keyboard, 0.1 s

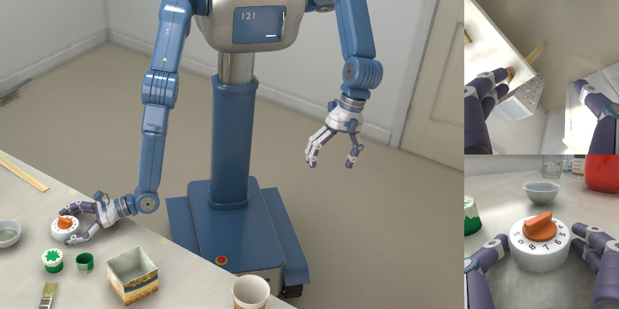R -415 1162 1184, -93 26 -27, -30 -7 95, 84, tips 0 -53 145, 12 48 147, -12 48 147. L 281 859 1134, -19 97 -17, 94 23 24, 89, tips 0 53 146, 12 -52 147, -12 -53 147. Camera 1179, 3 60 80, 100 -4 0

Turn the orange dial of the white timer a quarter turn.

R> z6 thumb 0 3 0 index 0 -1 0
